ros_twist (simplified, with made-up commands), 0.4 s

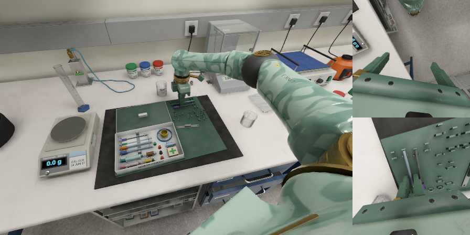R 603 -363 30, 0 0 -100, -96 29 0, 14. L 341 382 238, 0 -1 -100, -57 82 0, 110. Base. Camera 148 -43 509, 57 -37 -73, -54 -84 0

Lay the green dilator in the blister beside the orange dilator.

right_twist: {linear: {x: -0.002, y: -0.001, z: 0.001}, angular: {x: 0.00, y: 0.00, z: 0.00}}
right_gripper: {position: 0.004}
left_twist: {linear: {x: 0.000, y: 0.000, z: 0.000}, angular: {x: 0.00, y: 0.00, z: 0.00}}
left_gripper: {position: 0.110}
cmd_vel: {linear: {x: 0.000, y: 0.000}, angular: {z: 0.000}}
